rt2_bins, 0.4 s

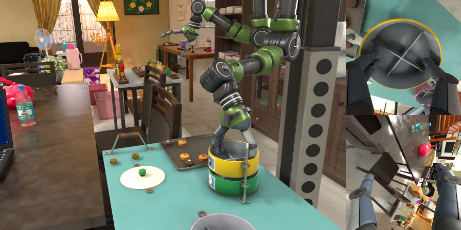R 475 -305 1146, 79 -17 -59, 58 -12 80, 126, tips 0 -75 146, 12 74 147, -12 74 147. L 325 515 903, -1 1 -100, -64 77 2, 93, tips 0 52 147, 12 -58 147, -12 -58 147. Base. Camera 515 1289 1288, -2 -95 -31, -100 3 -3

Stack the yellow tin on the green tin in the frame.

0 128 128 128 128 128 128 0 128 128 128 128 128 128 128 128 128 128 128 127 128 128 128 0 128 124 130 128 132 131 128 131 131 128 128 128
